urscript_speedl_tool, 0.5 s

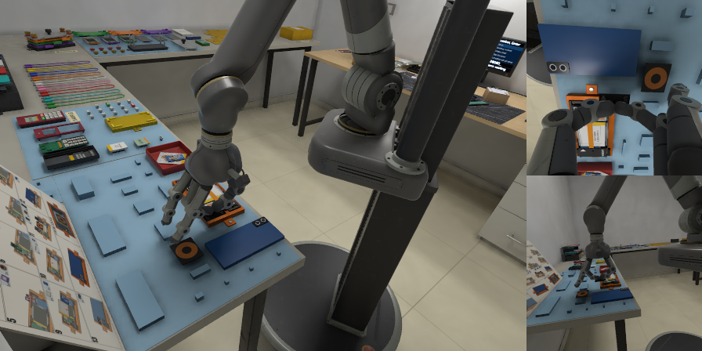R -65 479 546, -3 100 -2, -79 -3 -62, 0, tips 0 -11 157, 30 102 174, 0 10 160, -30 94 176. Base. Camera 534, 6 56 83, 99 -10 0

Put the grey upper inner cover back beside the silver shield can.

speedl(in_tool([-0.076, -0.070, 0.032, 0.01, 0.00, 0.00]), a=5)
rq_move(255)
set_thumb([0.000, 0.000, 0.000])
set_index([0.000, 0.000, 0.000])
set_middle([0.000, 0.000, 0.000])
set_ring([0.000, 0.000, 0.000])
set_base([0.000, 0.000, 0.000])
